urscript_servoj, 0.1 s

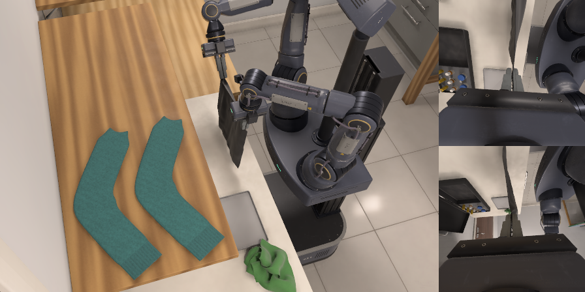R joints -32 -7 -40 104 20 85 80, 333 -202 285, 0 71 -71, -100 0 0, 2. L joints -67 12 -30 95 -5 82 -52, 334 33 285, 1 -11 -99, -100 0 -1, 2. Torso joints 463. Base. Camera 724 866 1466, -20 -54 -82, -95 30 3
servoj([-0.5570, -0.1186, -0.7062, 1.8147, 0.3559, 1.4853, 1.3878]) # right
rq_move(251) # right
servoj([-1.1646, 0.2144, -0.5163, 1.6611, -0.0928, 1.4369, -0.9014]) # left
rq_move(251) # left
set_torso([0.463])
set_base([0.000, 0.000, 0.0000])

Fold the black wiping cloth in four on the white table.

servoj([-0.5413, -0.1605, -0.7074, 1.8974, 0.3264, 1.4428, 1.3639]) # right
rq_move(255) # right
servoj([-1.1804, 0.1897, -0.5034, 1.7470, -0.0979, 1.3858, -0.8658]) # left
rq_move(255) # left
